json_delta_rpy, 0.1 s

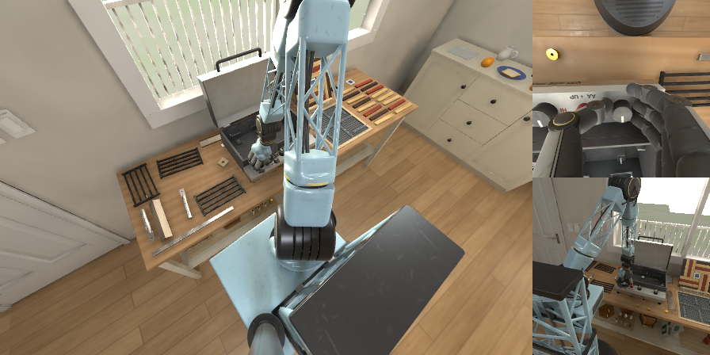R 478 -181 136, 7 6 -100, 11 99 7, 33, tips 0 -26 175, 30 16 175, 0 30 178, -30 30 178. Base. Camera -5 162 954, 42 -32 -85, -60 -80 0

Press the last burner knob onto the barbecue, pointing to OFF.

{"arm": {"position": {"x": 0.2, "y": 0.3, "z": 2.0}, "grip": 0.24, "index": {"index_x": 0.0, "index_y": 1.2, "index_z": 0.2}, "middle": {"middle_x": 0.0, "middle_y": -0.9, "middle_z": 0.2}, "ring": {"ring_x": 0.0, "ring_y": -1.5, "ring_z": -0.3}}}
